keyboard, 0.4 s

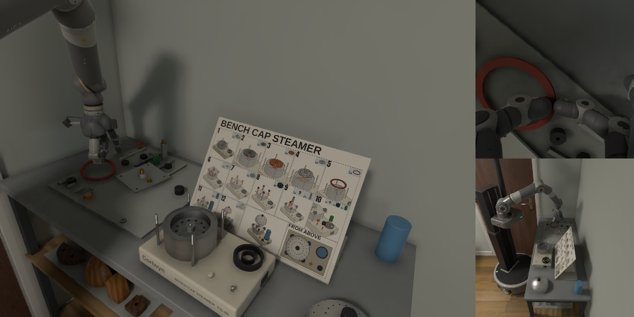R -453 505 922, 0 100 1, -11 -1 99, 2, tips 0 -16 158, 30 97 175, 0 9 160, -30 98 175. Base. Camera 1342, 3 45 89, 100 -7 0

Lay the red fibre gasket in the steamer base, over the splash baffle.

> d21 r31 s23 k1 q2 x1
